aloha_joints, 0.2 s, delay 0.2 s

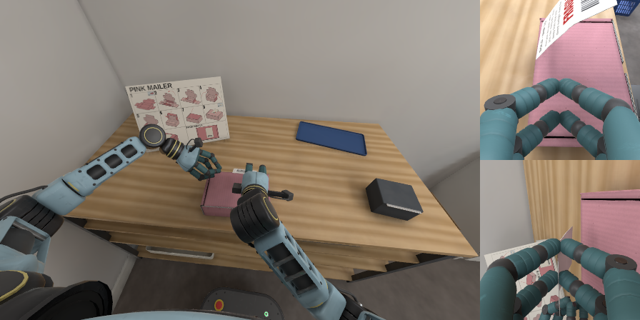R joints 10 -1 -54 126 144 93 41, 442 12 983, 84 4 -55, -55 2 -84, 0, tips 19 -6 130, 19 7 130, -19 5 131, -19 -8 131. L joints 38 56 -43 101 105 -67 30, 478 151 932, 7 -74 -67, -100 -8 -1, 0, tips 19 6 130, 19 -7 131, -19 -7 130, -19 7 130. Torso joints 697. Base. Head 8 48. Camera 131 13 1396, 66 9 -74, 14 -99 0
[0.671, 0.982, -0.758, 1.757, 1.830, -1.166, 0.516, 0.00, 0.019, 0.006, 0.130, 0.019, -0.007, 0.131, -0.019, -0.007, 0.130, -0.019, 0.007, 0.130, 0.171, -0.022, -0.950, 2.205, 2.519, 1.617, 0.720, 0.00, 0.019, -0.006, 0.130, 0.019, 0.007, 0.130, -0.019, 0.005, 0.131, -0.019, -0.008, 0.131, 0.697, 0.000, 0.000, 0.000, 0.139, 0.837]

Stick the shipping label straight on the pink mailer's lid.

[0.671, 0.981, -0.758, 1.757, 1.830, -1.166, 0.516, 0.00, 0.019, 0.004, 0.129, 0.019, -0.005, 0.129, -0.019, -0.003, 0.128, -0.019, 0.003, 0.129, 0.183, -0.028, -0.976, 2.209, 2.562, 1.670, 0.677, 0.00, 0.019, -0.005, 0.129, 0.019, 0.004, 0.129, -0.019, 0.000, 0.129, -0.019, -0.004, 0.129, 0.697, 0.000, 0.000, 0.000, 0.138, 0.837]
